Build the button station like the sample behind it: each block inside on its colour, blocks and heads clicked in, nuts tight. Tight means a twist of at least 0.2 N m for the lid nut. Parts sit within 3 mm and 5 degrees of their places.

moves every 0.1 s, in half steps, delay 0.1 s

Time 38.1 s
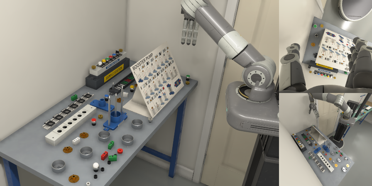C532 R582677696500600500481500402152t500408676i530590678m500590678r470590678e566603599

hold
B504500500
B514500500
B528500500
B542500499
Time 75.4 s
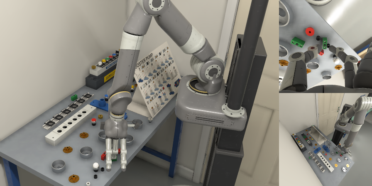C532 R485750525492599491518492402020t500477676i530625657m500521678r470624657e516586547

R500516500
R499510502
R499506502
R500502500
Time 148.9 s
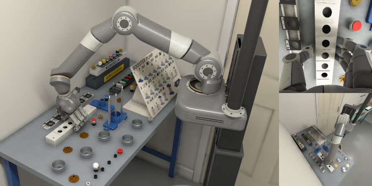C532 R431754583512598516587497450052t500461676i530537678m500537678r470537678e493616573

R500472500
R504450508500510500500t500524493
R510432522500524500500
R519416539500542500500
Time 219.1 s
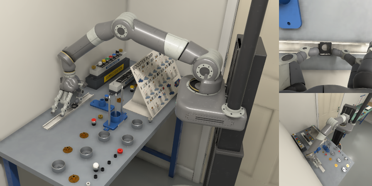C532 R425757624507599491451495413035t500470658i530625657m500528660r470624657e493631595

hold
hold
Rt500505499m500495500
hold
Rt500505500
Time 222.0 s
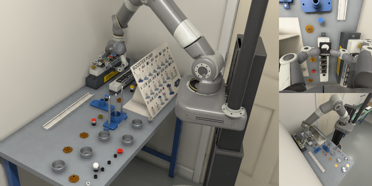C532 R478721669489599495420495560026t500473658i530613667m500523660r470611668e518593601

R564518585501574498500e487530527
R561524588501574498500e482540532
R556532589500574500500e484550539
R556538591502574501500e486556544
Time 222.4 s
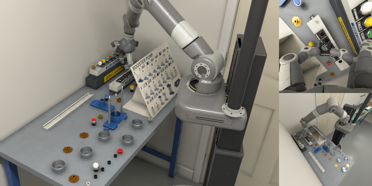C532 R492726688489599501466496594026t500473658i530613667m500523660r470611668e516599607

R555540592502574501500e488562546
R550536589502570501500e488566546
R545536583502566501500
R538534573502556501500
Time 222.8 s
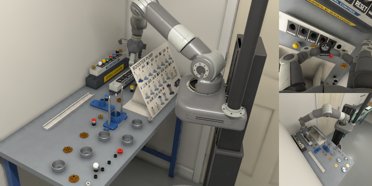C532 R504734708491599506520496598026t500473658i530613667m500523660r470611668e513613618

R530530559502546501500
R520526542502532501500
R511526520502516501500
R505520506
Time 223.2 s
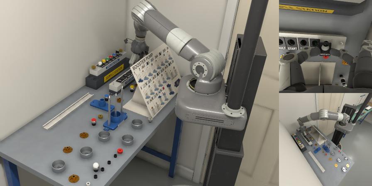C532 R510741720494599508549496587026t500473658i530613667m500523660r470611668e513625626

R502512501
R500504500502500501500
R500502500
hold
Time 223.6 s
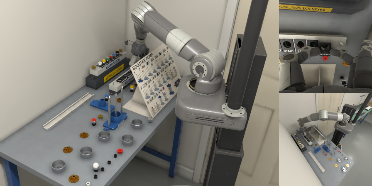C532 R510743720493599509550495586026t500473658i530613667m500523660r470611668e513627627

hold
R497502501
R496508501
R498512499
R500512500
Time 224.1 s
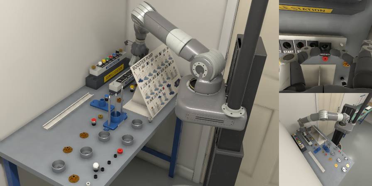C532 R509744721493599509550495587026t500473658i530613667m500523660r470611668e513628627

R500508500
R501504498
hold
hold
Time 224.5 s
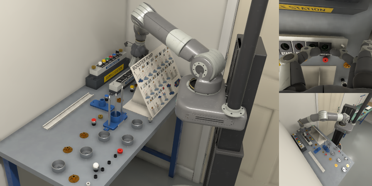C532 R510746721493599509550495587026t500473658i530613667m500523660r470611668e513629628

R500500500
hold
Rt500502499i500503498m500498499
Rt500501500i500501499m500499500
Rt500499500i500499500m500501500
Rt500497500i500499501m500502500
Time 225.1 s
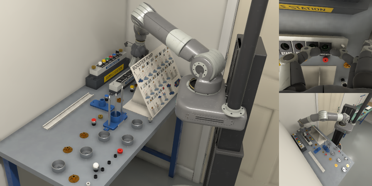C532 R510746720493599509550495587026t500473658i530614666m500523660r470611668e513629628

Rt500496500i500498502m500504500
Rt500497500i500505497m500504500r500506496
Ri500508494r500510493
Ri500510492r500510492
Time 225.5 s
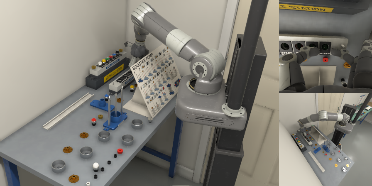C532 R510746720493599509550495586032t500470658i530613666m500526660r470612667e513629628

Ri500508493r500507494
R500496500r500505496
R500492500i500503497
R500484500t500501500i500504496
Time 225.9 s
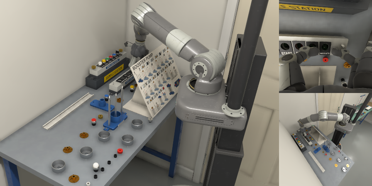C532 R510746721493599509550495586034t500470658i530621660m500527660r470623658e513629628

R500476500
R500472500i500505496r500502498
R500472500r500502498
R500476500i500503497
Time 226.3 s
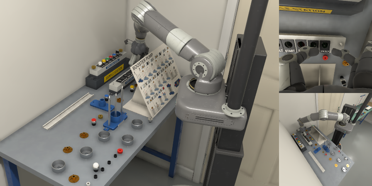C532 R510741721493599510550495586033t500470658i530622659m500527660r470623659e514626627

R500480500
R500488500r500503497
hold
hold
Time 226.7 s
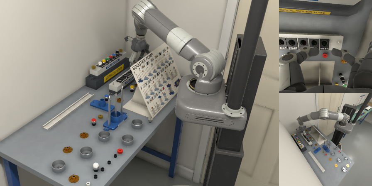C532 R510737721493599510550495586033t500470658i530625657m500527660r470623659e514624626

Rm500501500
Rt500493508m500508507
Rt500475518m500527517
Rt500452519m500548518
Rt500451511m500552509
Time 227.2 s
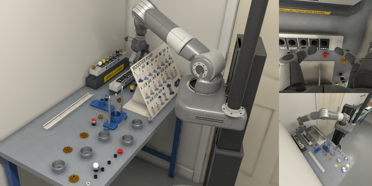C532 R510737721493599509550495586065t500456671i530625657m500545673r470623659e514624626

Rt500463502
Rt500477497m500517498
Rm500506499
hold
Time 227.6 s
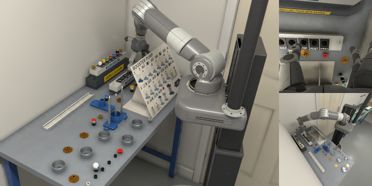C532 R510737721493599509550495586152t500410677i530625657m500589678r470623659e514624626

R501496498t500503499m500495500r500502498
R507482498498494499500t500512500m500488500
R515464498498488499500m500488500
R523440499496482499500t500510499m500489499
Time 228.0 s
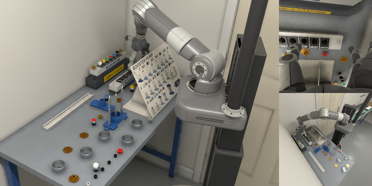C532 R510734720493599509547495588143t500415677i530625657m500581678r470622660e514622626

R528422498494478498500t500508499m500489500e523460499
R530412497492476500500t500507500m500488500
R530408497490476499500t500507500m500488500
R532404497490474497500t500507500m500488500
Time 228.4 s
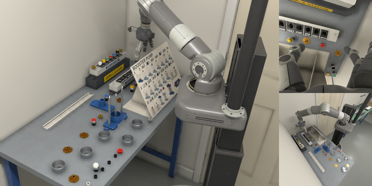C532 R516717720493600503532499595119t500425676i530625657m500567678r470622660e520613625

R534406498492474498500t500507500m500488500
R535408496493472496500t500508499m500488500
R540410493495468494500t500508499m500488500
R546420493500466494500t500509500m500488500
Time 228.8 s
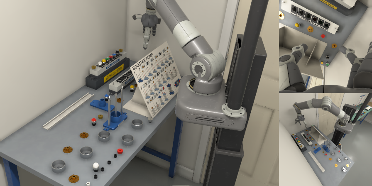C532 R524697719495600497511503599096t500433676i530625657m500553678r470622660e528603625

R549432490504466495500t500509500m500488500
R552450489508466494500t500510500m500488500
R554466489512466495500t500510500m500488500e517456465
R552482489516466497500t500510500m500489500
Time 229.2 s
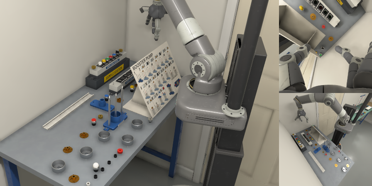C532 R535684717499600502485498599072t500443676i530625657m500539678r470622660e535593620

R554494489517468499500t500511500m500495500
R558504489518470502500t500512500m500496500
R561512492520470504500t500512500
R561522494519472506500t500512500
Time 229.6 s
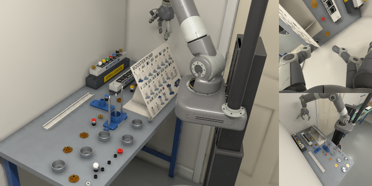C532 R547683715496599515461485591052t500456676i530625657m500531678r470622660e541583613

R560528496520472508500t500504500m500499500
R564538497520472510500t500502499i500496503m500495499r500501499
R566546497519472512500t500504500i500500501m500500501r500503497
R563558501517474512500t500505500m500501500
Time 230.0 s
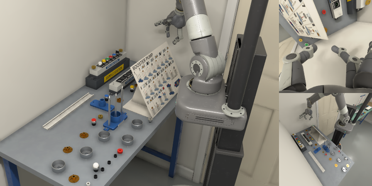C532 R561690714485595527444469577042t500462676i530623658m500528678r470621660e554576611

R556566503515476511500
R547580504510478509500t500503500r500505496
R538588506506482508500t500502500
R523594507503488505500
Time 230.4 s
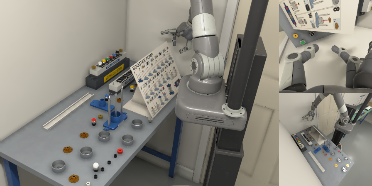C532 R572706715472591532434458562039t500467676i530624657m500529678r470623659e568578619

R512594508500492500500r500501499e511550560
R503586505497494495500e499548552
R496572505e496542539
R497552503499500496500e496532528
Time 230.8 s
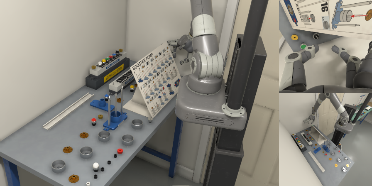C532 R574726717471591530430459559038t500468676i530624657m500530678r470625657e572588632

R497536501499500497500
R497518501
R500506500
hold
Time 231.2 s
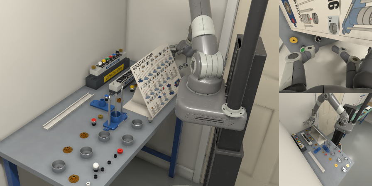C532 R573732717472592529430460559038t500468676i530624657m500530678r470625657e572594637

hold
R501506498
R501516498498502499500
R501526498
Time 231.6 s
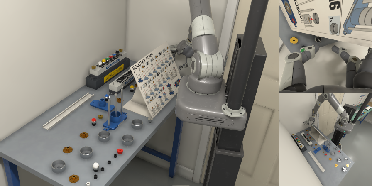C532 R574733717472592529430460559038t500468676i530624657m500530678r470625657e572594637

R500532500
R502538501499502502500
R503540499
R503538499
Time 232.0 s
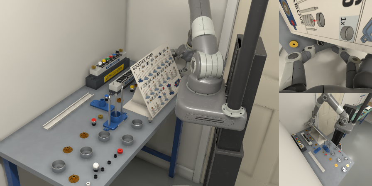C532 R574741717472592528431460561038t500468676i530624657m500530678r470625657e573598640

R500534500
R500530500
R501526498
R498520499
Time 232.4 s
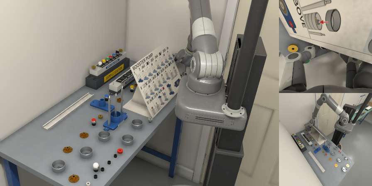C532 R574748717472592528431460561038t500468676i530624657m500530678r470625657e575603644

R500516500
R500512500
R500508500
R500504500
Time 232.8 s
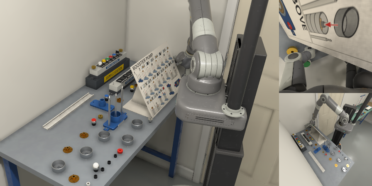C532 R574752717472592528431460561038t500468676i530624657m500530678r470625657e576605646

hold
hold
R500500500t500505500m500495500
hold
Rt500505500m500495500
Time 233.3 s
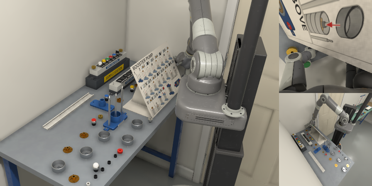C532 R574752717472592528431460561034t500470676i530624657m500527678r470625657e576606646

Rt500505500m500495500
Rt500505500m500495500
Rt500505500m500495500
Rt500502499m500497499r500499501
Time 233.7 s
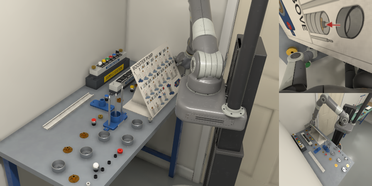C532 R574752717472592528431460561025t500475676i530624657m500523678r470625657e576606646

Rt500505498i500496504m500491497r500496503
Rt500508496i500493506m500485494r500493506
Rt500509497i500493506r500493506
R500502500t500510497i500492506m500486495r500492506
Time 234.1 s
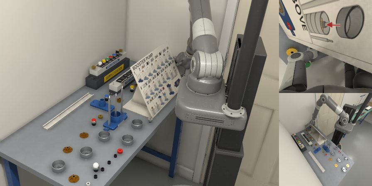C532 R574752717472592528431460561022t500475675i530620661m500521678r470620661e576606646

Ri500492506r500492506
Ri500492506r500492506
Ri500492505r500492505
Ri500492505r500492505
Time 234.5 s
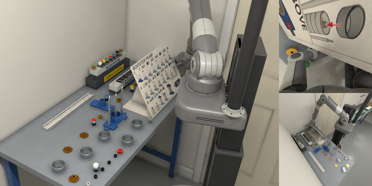C532 R574752717472592528431460561022t500476675i530611668m500521677r470611668e577606646

Ri500493504r500493504
R500500500i500492504r500493504
R500496500
R500490500i500495503r500495502
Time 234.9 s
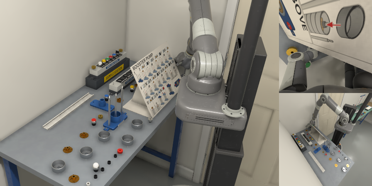C532 R574752717472592528431460561022t500476676i530601673m500521677r470602673e577606646

R500480500i500495502
R500468500r500497501
R500456500r500496501
R501450498
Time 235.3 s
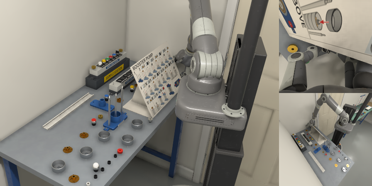C532 R574747717472592528431460560022t500476676i530595676m500521677r470597675e576603644

R498448499
R500456500
R500468500
R500480500
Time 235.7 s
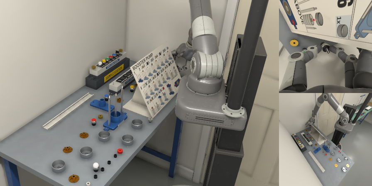C532 R574737717472592529431460560022t500476676i530595676m500521677r470594676e574596639

R500490500
R500496500
hold
hold
R498480499
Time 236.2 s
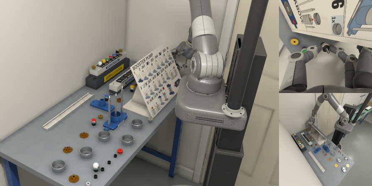C532 R574735717472592528431460561022t500476676i530595676m500521677r470594676e573595638

R497458497499502502500
R493434496499502504500
R490418497498502506500
R489404496496500507500
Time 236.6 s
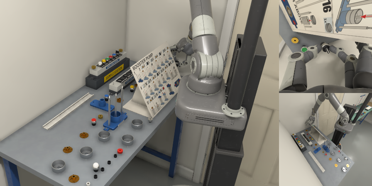C532 R573726716471591528432459561022t500476676i530595676m500521677r470594676e572590634

R485396495494500506500e484460451
R478394491494498505500e480460450
R467398484493496502500e485460447
R458406474494492500500e486462443
